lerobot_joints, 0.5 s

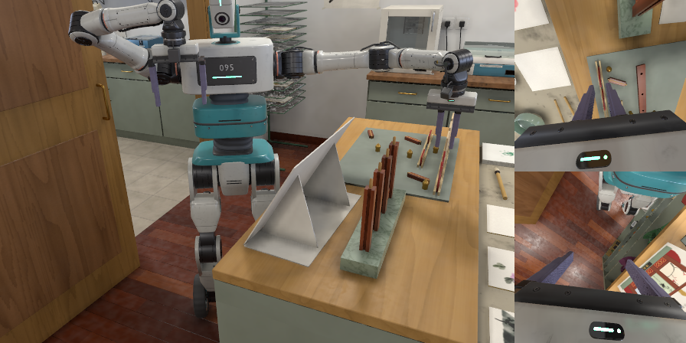R joints 131 38 -96 110 -53 97 -107, 346 -136 328, 0 0 -100, 0 100 0, 128. L joints 107 73 -103 53 -94 101 -51, 401 672 174, -11 6 -99, -49 -87 0, 28. Torso joints 395. Base. Camera 1600 50 663, -91 3 -42, 4 100 -3
{"right_j1.pos": 131.1, "right_j2.pos": 37.8, "right_j3.pos": -95.7, "right_j4.pos": 110.2, "right_j5.pos": -52.7, "right_j6.pos": 97.2, "right_j7.pos": -106.8, "right_grip.pos": 100, "left_j1.pos": 107.2, "left_j2.pos": 72.8, "left_j3.pos": -102.6, "left_j4.pos": 52.6, "left_j5.pos": -94.0, "left_j6.pos": 100.5, "left_j7.pos": -50.8, "left_grip.pos": 22, "t1.pos": 394.8, "forward.pos": 0.0, "left.pos": 0.0, "turn_left.pos": 0.0}

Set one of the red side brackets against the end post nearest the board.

{"right_j1.pos": 131.1, "right_j2.pos": 37.8, "right_j3.pos": -95.7, "right_j4.pos": 110.2, "right_j5.pos": -52.8, "right_j6.pos": 97.2, "right_j7.pos": -106.9, "right_grip.pos": 100, "left_j1.pos": 105.4, "left_j2.pos": 84.5, "left_j3.pos": -102.9, "left_j4.pos": 58.8, "left_j5.pos": -98.7, "left_j6.pos": 98.4, "left_j7.pos": -56.0, "left_grip.pos": 22, "t1.pos": 394.8, "forward.pos": 0.0, "left.pos": 0.0, "turn_left.pos": 0.0}
